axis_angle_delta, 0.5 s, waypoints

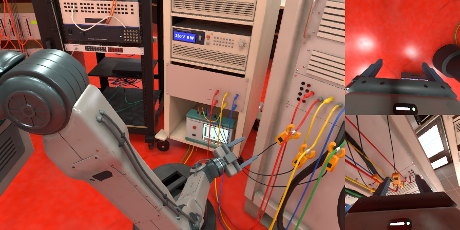R 523 -695 609, 51 -84 21, 66 53 53, 70. L 724 240 647, 0 0 -100, 0 -100 0, 110. Camera -288 -449 1258, 85 4 -53, 5 -100 1

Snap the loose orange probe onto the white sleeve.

right position: 0.0 0.6 -0.1; rotation: 0.34 0.60 0.72 0.1
left position: 0.0 0.0 0.0; rotation: -0.38 -0.92 0.01 0.1
